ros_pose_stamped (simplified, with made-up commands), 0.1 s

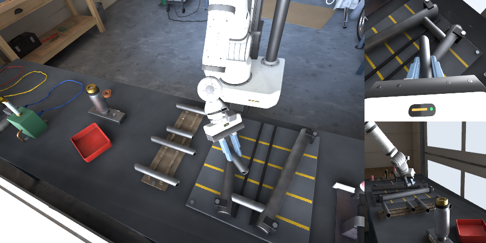R 561 98 95, 45 45 -77, 74 -67 4, 25. Camera 914 143 696, -56 -32 -76, -35 93 -13
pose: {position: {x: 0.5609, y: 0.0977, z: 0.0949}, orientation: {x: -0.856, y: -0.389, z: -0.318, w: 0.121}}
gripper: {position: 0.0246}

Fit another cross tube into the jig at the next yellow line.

pose: {position: {x: 0.5529, y: 0.1277, z: 0.0924}, orientation: {x: -0.773, y: -0.525, z: -0.308, w: 0.181}}
gripper: {position: 0.0138}
